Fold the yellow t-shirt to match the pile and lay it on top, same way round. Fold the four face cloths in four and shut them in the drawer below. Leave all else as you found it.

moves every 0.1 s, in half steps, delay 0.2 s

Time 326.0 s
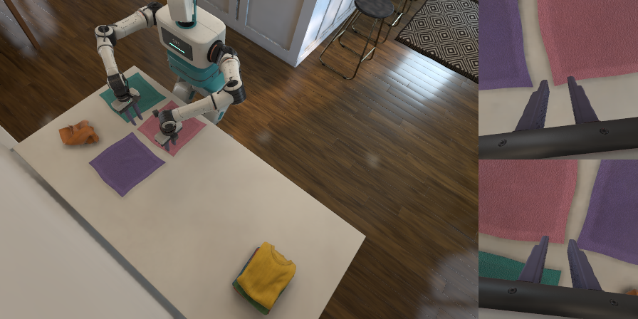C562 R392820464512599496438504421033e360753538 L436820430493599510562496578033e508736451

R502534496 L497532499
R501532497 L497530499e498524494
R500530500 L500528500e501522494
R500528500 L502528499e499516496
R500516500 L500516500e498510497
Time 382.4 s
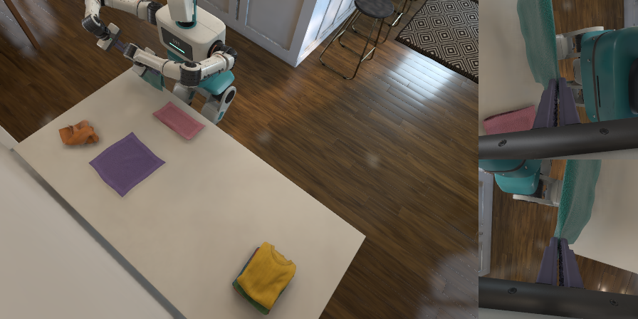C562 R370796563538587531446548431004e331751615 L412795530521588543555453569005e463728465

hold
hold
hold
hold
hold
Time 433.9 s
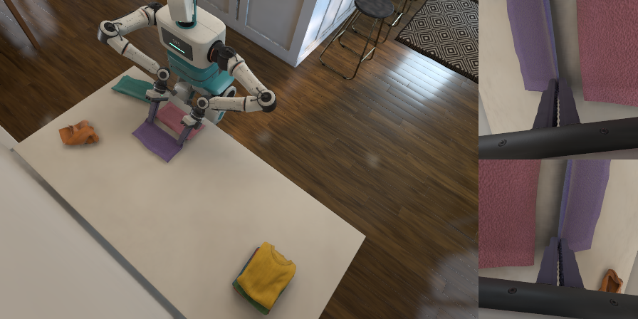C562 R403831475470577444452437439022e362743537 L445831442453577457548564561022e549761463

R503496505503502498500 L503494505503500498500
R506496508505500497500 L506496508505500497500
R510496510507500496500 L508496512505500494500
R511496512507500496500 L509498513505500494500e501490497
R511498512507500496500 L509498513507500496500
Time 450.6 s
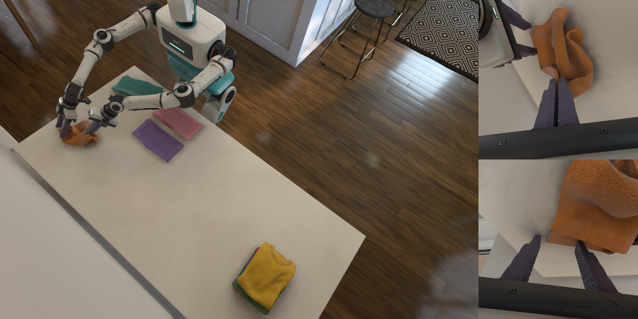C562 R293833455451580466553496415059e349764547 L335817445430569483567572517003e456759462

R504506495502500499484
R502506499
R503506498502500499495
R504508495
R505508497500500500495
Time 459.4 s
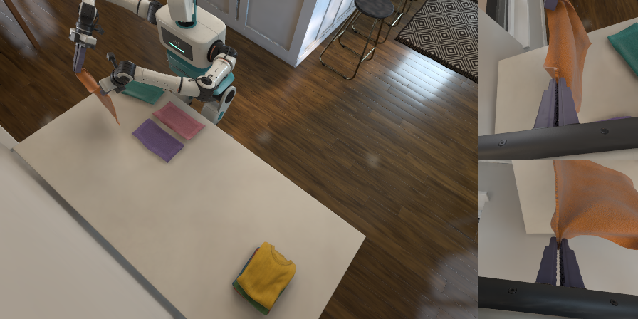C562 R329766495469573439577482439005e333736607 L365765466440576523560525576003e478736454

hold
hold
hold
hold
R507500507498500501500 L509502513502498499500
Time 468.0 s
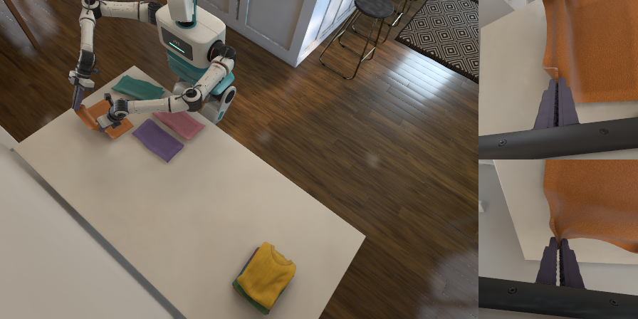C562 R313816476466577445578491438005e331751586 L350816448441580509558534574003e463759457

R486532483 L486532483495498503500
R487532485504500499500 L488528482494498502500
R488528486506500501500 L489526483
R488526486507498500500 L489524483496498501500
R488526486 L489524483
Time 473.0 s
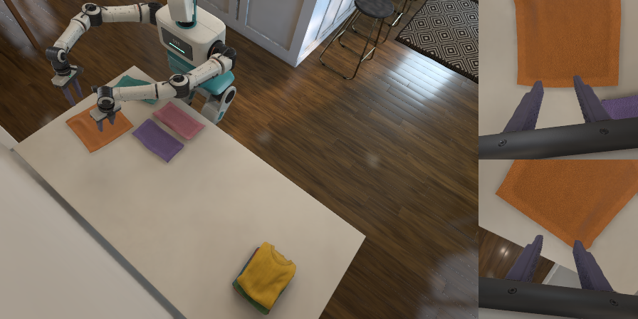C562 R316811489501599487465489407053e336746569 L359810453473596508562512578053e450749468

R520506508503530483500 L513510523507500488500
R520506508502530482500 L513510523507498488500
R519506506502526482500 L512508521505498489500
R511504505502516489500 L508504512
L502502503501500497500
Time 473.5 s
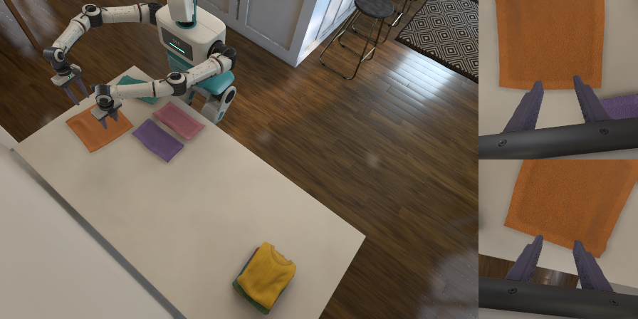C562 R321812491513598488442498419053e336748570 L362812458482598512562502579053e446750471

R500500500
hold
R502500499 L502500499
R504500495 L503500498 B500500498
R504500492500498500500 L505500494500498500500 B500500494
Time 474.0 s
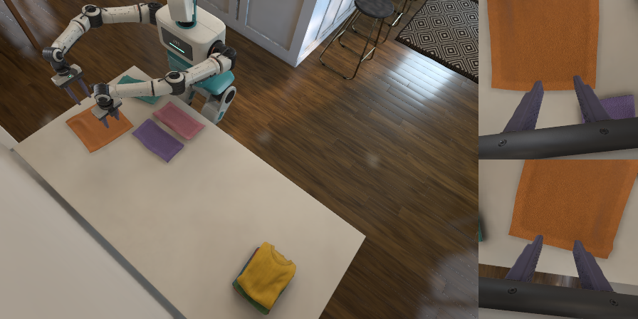C562 R322812491516598488438500422053e336749570 L363812459484598513562500579053e446750472

R503500491 L507500493 B500500489
R507500488500498500500 L510500490500498500500 B500500486
R510500483500496500500 L514500488500496500500 B500500483
R513500477500494500500 L518500483500494500500 B500500481
R517500472500494500500 L523500480500494500500 B500500480
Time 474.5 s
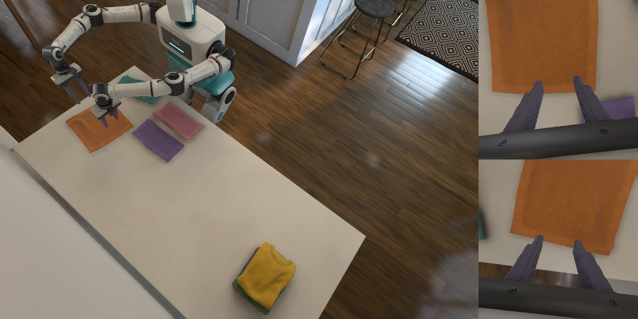C562 R321812493516598488436500423053e337749572 L361812461484598513563500577053e444750470

R517500469500494500500 L526500478500494500500 B500500480
R518500466500494500500 L526500475500494500500 B500500481
R520500465500492500500 L526500475500494500500e529490475 B500500483
R519500468498492501500 L526500478500494500500 B500500485
R517500472498494501500 L523500480500494500500 B500500488
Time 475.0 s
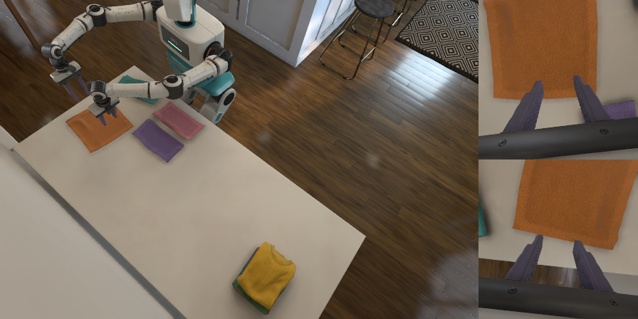C562 R319812496516598488436501424053e341749572 L359812462484598513564500576053e444748464

R512500475500496500500 L519500482500494500500 B500500493
R511500478500496500500 L518500483502496499500
R511500480500496500500 L515500487502496499500
R507500486 L512500492
R504500492
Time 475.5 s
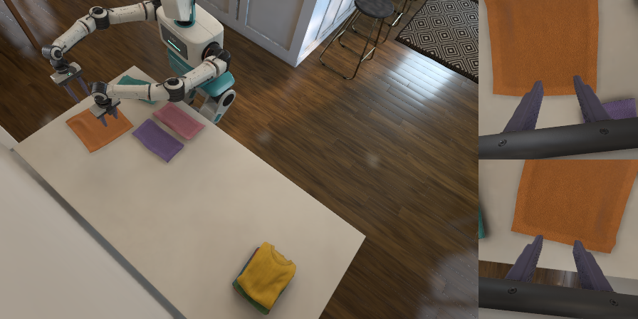C562 R321812492516598487437500422053e345750568 L362812460484598513562500578053e447748459

L501498497
hold
L500500500
hold
R500500500
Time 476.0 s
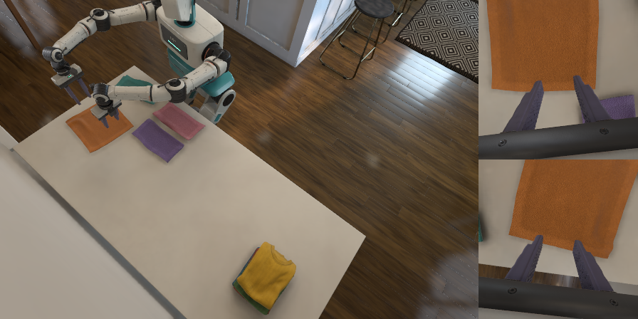C562 R322812491516598487438500422053e346750566 L362812459484598513562500578053e448748459

hold
R500502500 L499502498
R498514497501504502500 L494514492499504498500
R498530494503508505500 L487530485497508495500
R499538491504510507500 L482538481494510495500
R497538492506510505500 L481538479494512495500
R497538492506510505500 L484536480494512495500
R497538492503510505500 L488538482495510496500
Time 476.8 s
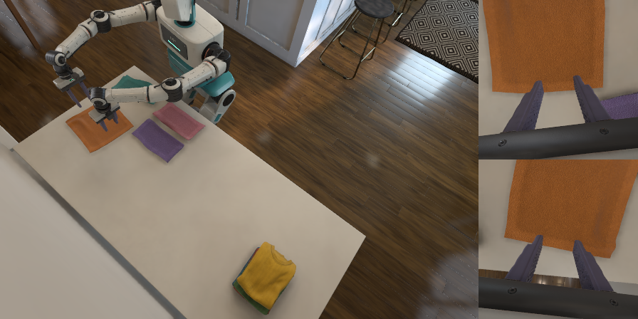C562 R321820490512599490432500426053e347753564 L359820455489599511568500573053e440752466

R497534495502508503500 L491536487496506498500
R499532496 L492534491
R499532496 L494532495
R498530497 L495530496
R496520498 L499520498
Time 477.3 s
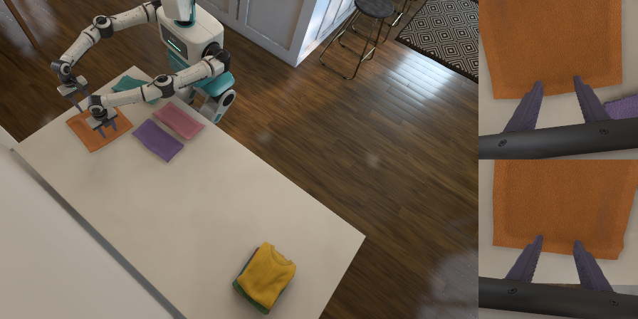C562 R321829488509599492428501430053e349757561 L356829452491599509571500570053e432759475

R499506498
hold
hold
R498504501498498501500 L497504499
R499508503 L497508499
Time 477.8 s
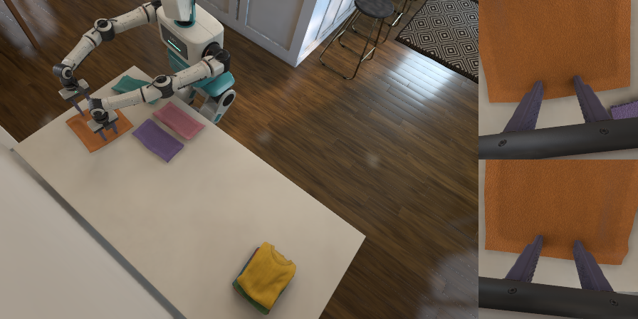C562 R321832488509599491428500430053e349759560 L356832452491599509571500570053e431761475

R501508502 L498506501499500498500
hold
hold
R500500500
hold
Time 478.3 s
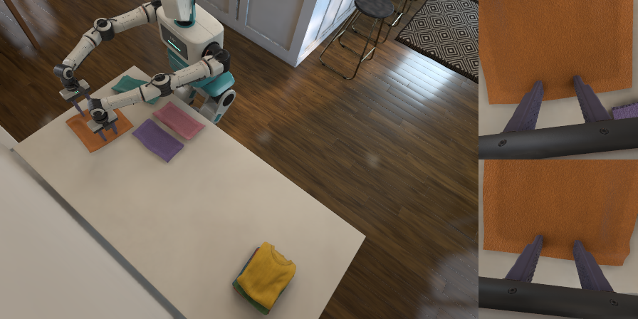C562 R321833488508599491429499430053e348759561 L356833452492599508571500570053e429762479

L500502500
L500504500
R500502500 L500506500
R500504500 L500506500
L500506500
L500508500
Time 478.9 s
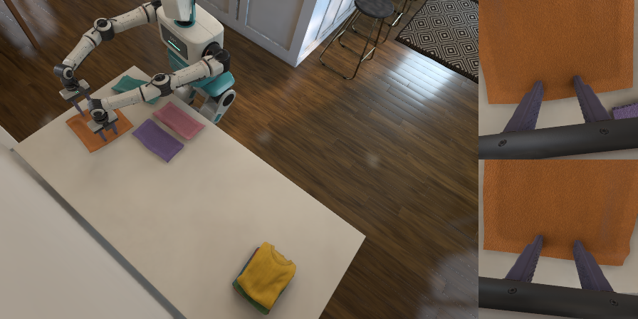C562 R321833488508599491429499430053e348759561 L356833452492599508571500570053e429762479

hold
R500504500
hold
hold
R499504498500500500495 L500506500500500500495
hold
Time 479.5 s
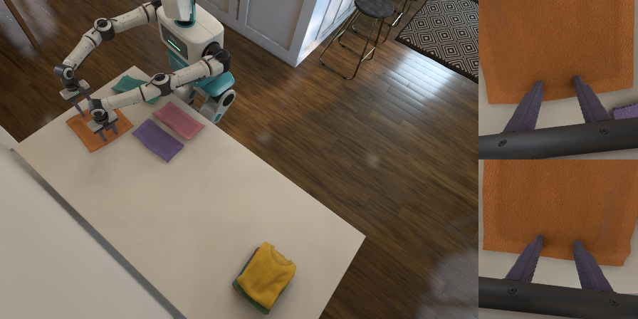C562 R321833488508599491429499430052e348759561 L356833452492599508571500570053e429762479

L500508500
R500506500
hold
hold
hold
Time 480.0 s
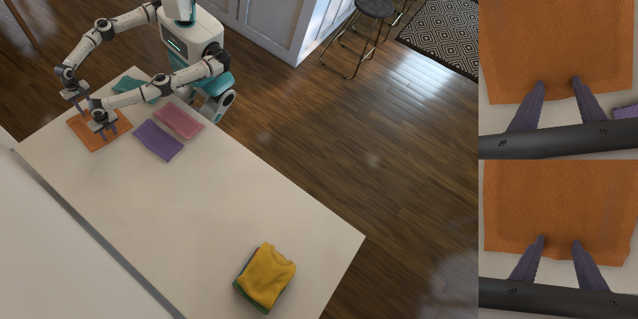C562 R321834488508599491429499430048e348759561 L356833452492599508571500570048e429762478

hold
hold
R500508500
L500510500
hold
L500508500
hold
hold
hold
R500506500
hold
hold
R500508500
hold
hold
L500510500
hold
hold
hold
L500508500
hold
hold
hold
hold
R500506500 L500510500
hold
R500508500
L500508500
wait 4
L500510500
hold
hold
L500508500
hold
hold
hold
L500510500
hold
hold
L500508500
R500508500502500499494 L500508500500500500494
hold
hold
hold
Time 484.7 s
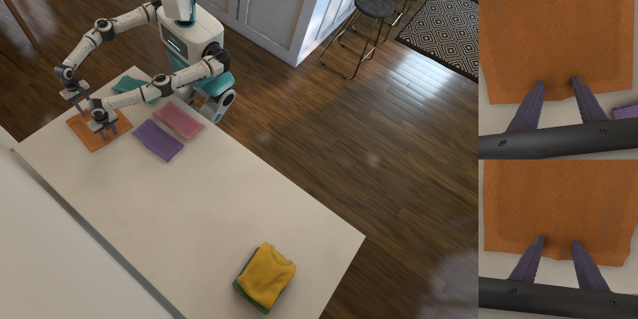C562 R321834488508599491429500430048e349760561 L356833452491599508571501570042e430762477

R500506500 L500510500
hold
R497506499500500500495 L500508500502500499494
hold
R500508500 L500510500
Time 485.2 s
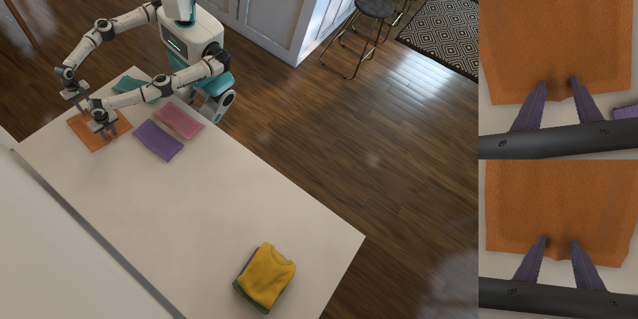C562 R321834488508599491429500429037e349760561 L356833452492599508571500570036e429762478

hold
R497506499
hold
L500508500
hold
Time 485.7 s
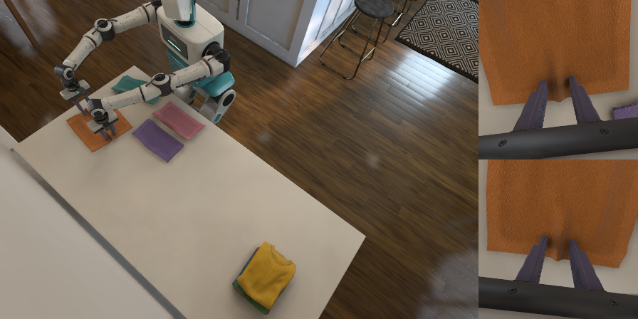C562 R321834488508599491429500429037e349760561 L356833452492599508571500570036e429762479

R500508500
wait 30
L500510500
hold
L500508500
hold
hold
hold
hold
hold
hold
hold
hold
R497508499500500500494 L500508500500500500495
hold
hold
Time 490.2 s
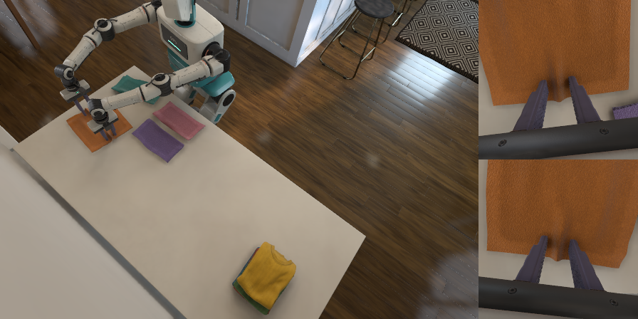C562 R321834488508599491429499429037e349760561 L356833452492599508571500570036e429762478

hold
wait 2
L500510500
hold
L500510500502500499497
L500508500502500499509
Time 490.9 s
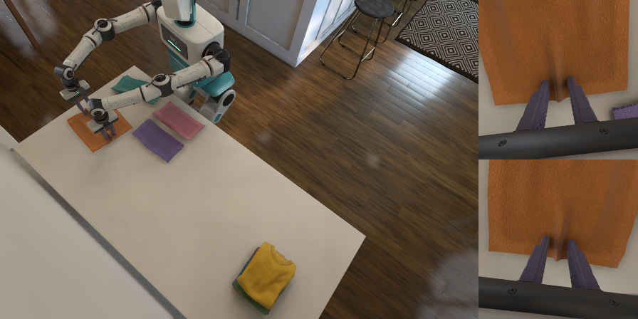C562 R321834488508599491429499429031e349760561 L356834452492599508571501570032e430762478

R500508500499500498494 L500508500500500500497
L500510500
hold
hold
R498506501 L500508500502500499497
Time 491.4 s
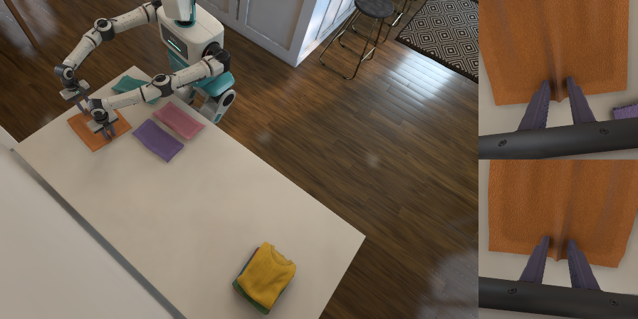C562 R321834488508599491429499429031e348760561 L356834452491599508571501570026e430762477

hold
R500506500502500499495 L500510500500500500497
hold
L500508500502500499497
hold
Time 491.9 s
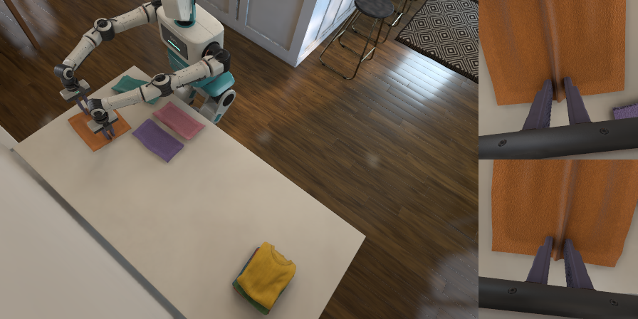C562 R321834488509599491429500429020e349760561 L356834452491599508571501570021e430762477

hold
R499508498 L500510500
hold
hold
R500506500 L500508500
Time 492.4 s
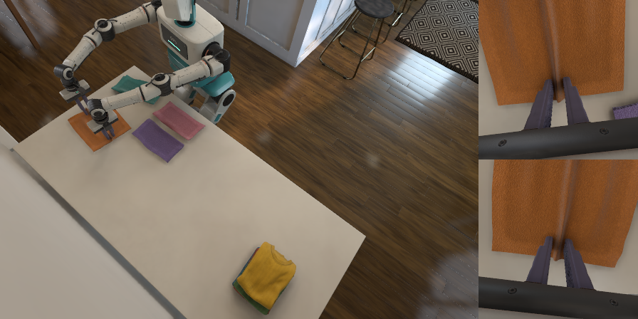C562 R321834488509599491429500429020e349760560 L356833452492599508571500570018e428762480

hold
hold
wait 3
L500510500
R499506498500502500500
L500508500
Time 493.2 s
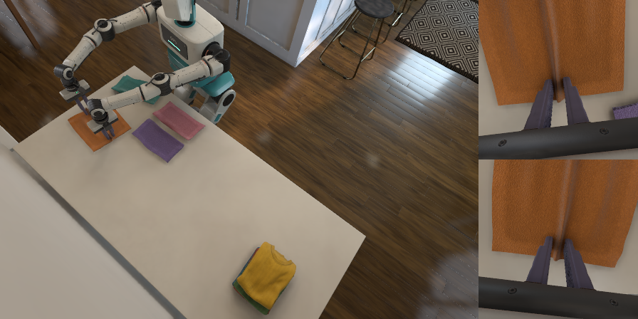C562 R321834488508599491429500429020e349760561 L356834452492599508571500570018e428762480

R500506500500500500500
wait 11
R500508500
hold
hold
R500506500 L500510500
hold
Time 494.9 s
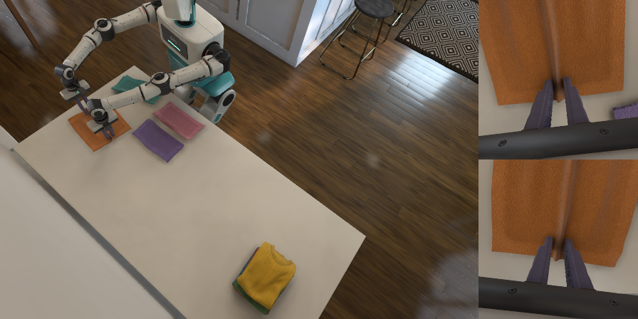C562 R321834488508599491429499430020e348760561 L356833452492599508571500570018e428763481

L500508500
hold
R500508500
hold
hold
hold
R500506500
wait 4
R500508500
hold
hold
hold
L500510500
R500506500500500500494 L500510500500500500496
L500508500
hold
hold
R499508498
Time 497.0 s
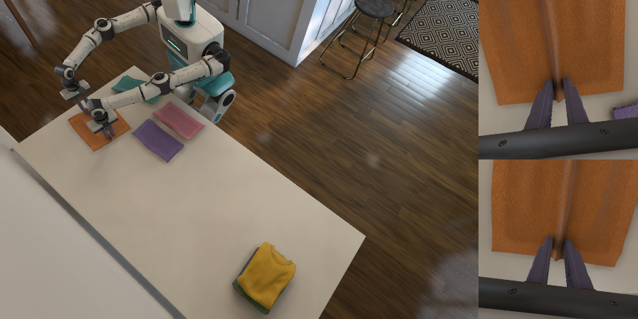C562 R321834488508599491429499430015e348759561 L356833452492599508571500570015e428763481

hold
R499506498500500500493 L500508500501500502492
R498508501
hold
hold
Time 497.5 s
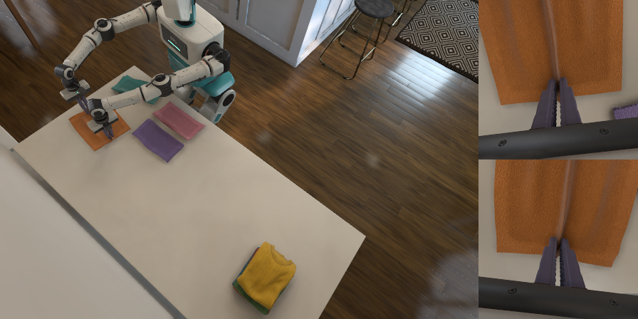C562 R321834488508599491429499430007e348759561 L356833452491599508571501570007e430762477

hold
hold
L500510500
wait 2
R500508500502500499500
L500508500
hold
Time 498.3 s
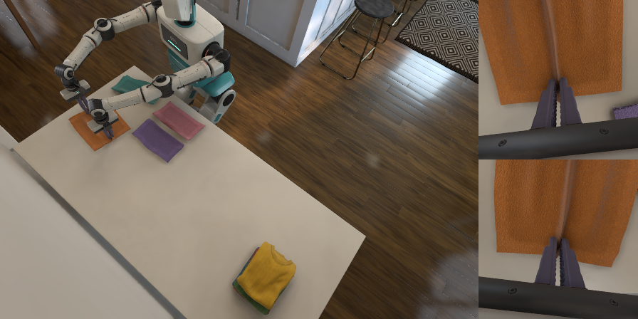C562 R321834488508599491429499430007e348760561 L356833452491599508571501570007e430762477

hold
hold
hold
L500510500
hold
R498506501
L500508500
hold
hold
hold
hold
hold
hold
hold
L500510500
hold
L500508500
hold
hold
hold
hold
hold
hold
hold
L500510500
hold
L500508500
hold
hold
hold
hold
hold
hold
hold
hold
L500510500
hold
L500508500
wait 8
R498492501 L501494502
R498478501498500501500 L501480502
R499468498497502502495 L502470499498500501500
R500464500 L503466501
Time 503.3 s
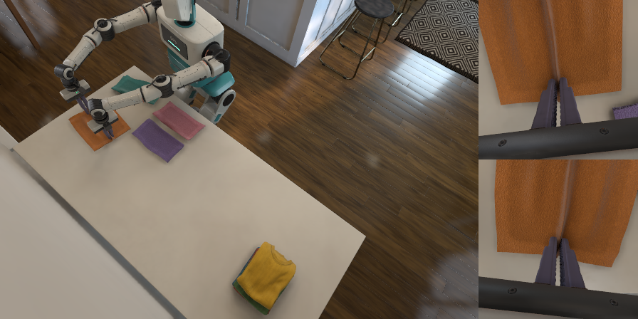C562 R321832488508599491429500430006e348758562 L356832452491599508571501570006e431760475

R500464500498500501500 L503466501498500501500
R500466500498500501500 L501466502499500503500
R499466503497500502500 L501466502496500505500
R501468502493498504500 L502466503495500506500
R498466501493498507500 L502466503495498506500
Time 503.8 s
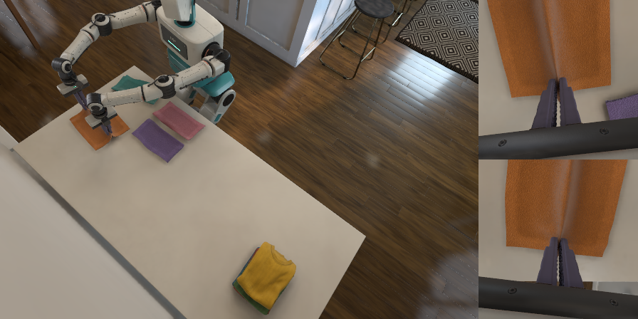C562 R321823488506599489428497430004e346753566 L356823452489599506571503570006e437754469

R501466502495498506500 L502466503495498506500
R501466502495498506500 L502468503495498506500
R498468501493498507500 L502466503495498506500
R500468500492498506500 L503468505495498506500
R501470502492498506500 L502470503495498506500
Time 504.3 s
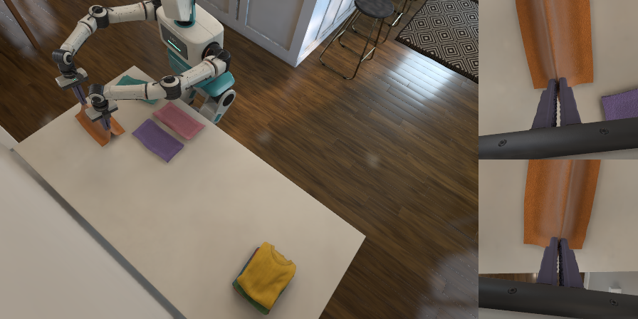C562 R321812489499598482430487429004e342747573 L357813453483598499569513571006e443747463

R500472500493498507500 L504472502493498507500
R499474498491496508500 L503474505491496508500
R499476498491496508500 L503476505491496508500
R497476499491496508500 L503476505490496507500
R497478499491494508500 L505478504491496508500
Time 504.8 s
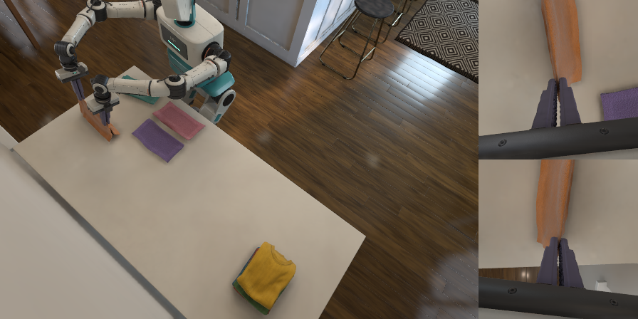C562 R321806489494597475433478429004e340744579 L358806454476597492566522571006e450741459

R499478498488494508500 L506478505491496508500
R499480498490496510500 L503480505491496508500
R500482500491496508500 L503484505493496507500
R500488500492496506500 L505490504492496506500
R500494500492496506500 L503492505492496506500
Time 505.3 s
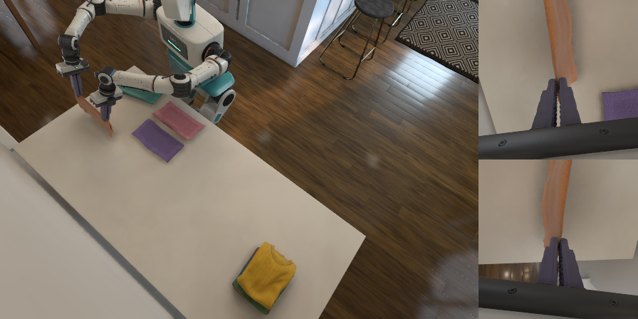C562 R320799489487593466439465429004e339742586 L359800456469593482561534571006e455736457

R500498500493496507500 L502496506495496506500
R500500500493496507500 L503500505495498506500
R500500500492498506500 L504500502492498506500
R499500498493498504500 L502500503493498504500
R500500500497498502500 L502500503497498502500
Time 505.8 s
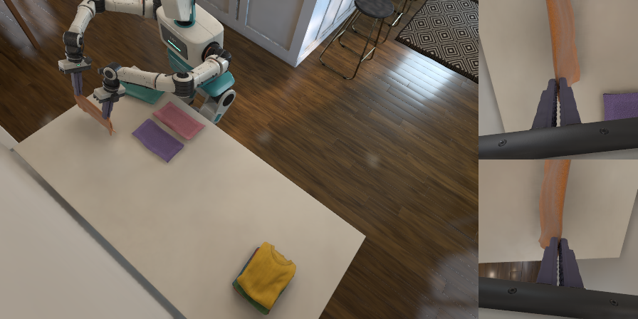C562 R320798488483589459443457430004e337742591 L360799457464590474557543570006e457734456

hold
L500500500
hold
hold
hold
R500500500498500501500
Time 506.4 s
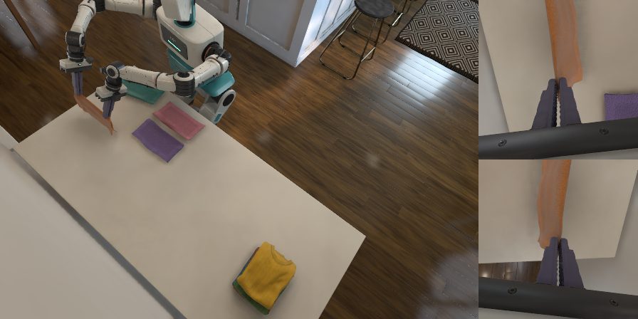C562 R320798488482589457444455430004e337742592 L360798457463589473555545570006e458734456

R500502500 L501502502
R502512503497500502500 L503512505497500502500
R506524508498500504500 L506522505495500503500e506496498
R508526512496498505500 L508526509496500505500
R510524510495498503500e496502519 L508522512496500505500
R512520514497500502500 L510518515
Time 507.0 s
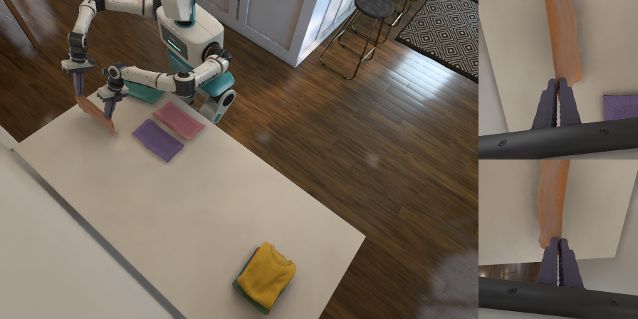C562 R322802490480587455446452431004e336744595 L361802459461587470554548569006e459733456

R511512517497500502500 L514512517497500502500
R513510520497500502500 L517510518
R516508520497500502500 L515506519497500502500
R516506520 L515506519
R515506519497500502500 L516506520498500501500
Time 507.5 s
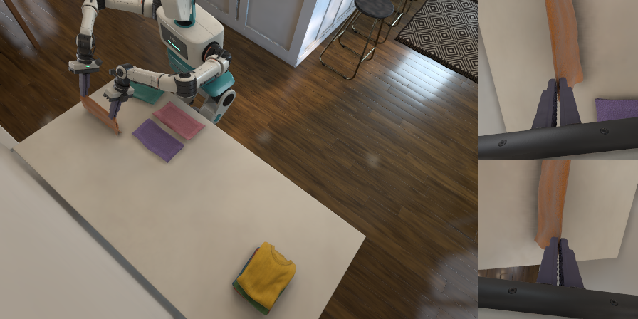C562 R325806495478585452447449432004e335744602 L365806463459585468553551568006e460733455

R515508519497500502500 L516506520497500502500
R516508520 L516508520497500502500
R516508520498500504500 L516510520497500502500
R516510520 L516510520
R516514520497500502500 L515514522498500501500
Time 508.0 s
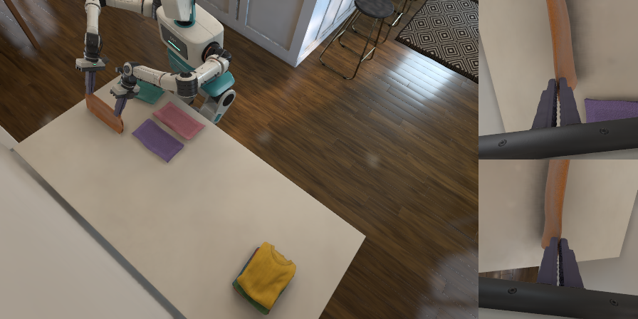C562 R329808500477584451448447434004e335746608 L369808468457584466552554566006e461733455

R515518522 L513518520497500502500
R516520520497500502500 L515520519
R515520519 L516520520498500501500
R515522519498500501500 L516522520498500501500
R515524519497500502500 L515524519497500502500
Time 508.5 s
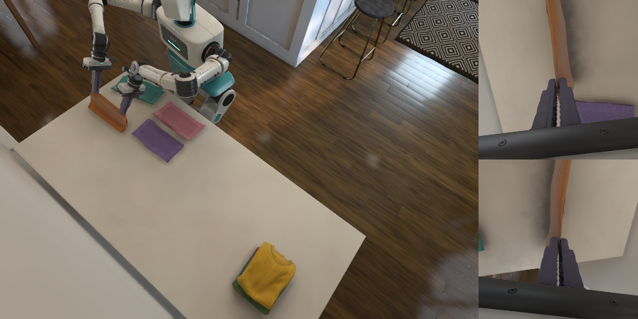C562 R334812505475582449449444435004e335748613 L373812474456582464551556565006e460734455

R514524517 L515524519
R514524517497500502500 L513524520498500501500
R514524517 L511524517498500501500e487506506
R511524517497500502500e502508513 L513526515497500502500e486504507
R510526515 L513524515e488510503
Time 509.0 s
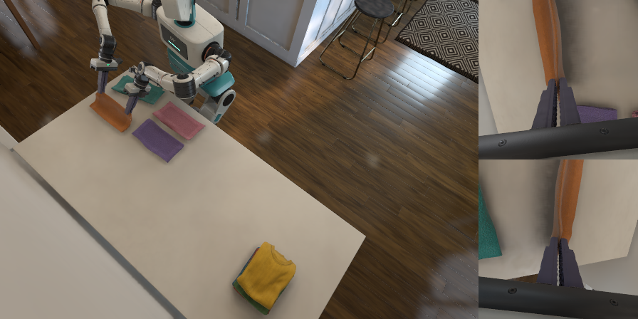C562 R338820511473580447450441437004e335752618 L378820479455581462550558564006e457736456

R512524514 L512524514498500501500
R512524514498500501500 L511524512
R509522513 L509522513
R508522512 L509522513
R507520510 L510522510
